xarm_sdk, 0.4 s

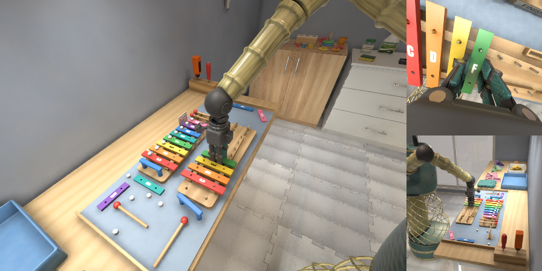R 650 -116 62, -1 0 -100, 13 -99 0, 25. Base. Camera 371 293 581, 50 -58 -64, -78 -62 -5
arm.set_servo_cartesian([649.6, -115.8, 62.0, 179.8, 0.4, 7.5])
arm.set_gripper_position(191)
base.move(0.0, 0.0, 0.0)

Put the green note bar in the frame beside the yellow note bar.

arm.set_servo_cartesian([649.5, -116.1, 63.8, 179.9, 0.4, 7.5])
arm.set_gripper_position(305)
